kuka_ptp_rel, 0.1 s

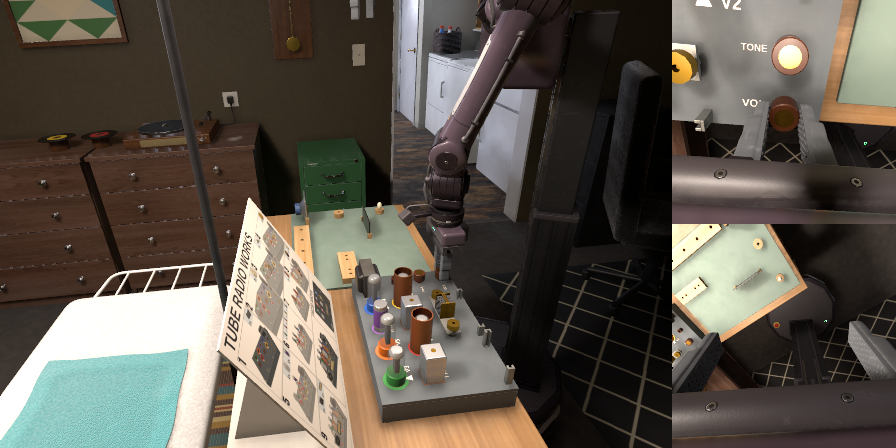R joints 149 -11 -117 70 -78 67 164, 436 88 574, 0 0 -100, 0 -100 0, 110. L joints 41 105 -111 117 -22 -15 118, 135 460 69, 0 0 -100, 47 -88 0, 24. Torso joints 934. Base. Camera 41 1250 595, 35 -81 -46, -93 -38 -5

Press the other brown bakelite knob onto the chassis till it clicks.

R: PTP_REL {A1 -0.01, A2 -0.07, A3 -0.06, A4 -0.09, A5 0.01, A6 0.05, A7 -0.03}
L: PTP_REL {A1 -0.01, A2 -0.15, A3 -0.01, A4 -0.08, A5 -0.01, A6 -0.12, A7 0.10}
L: GRIP(35.5)
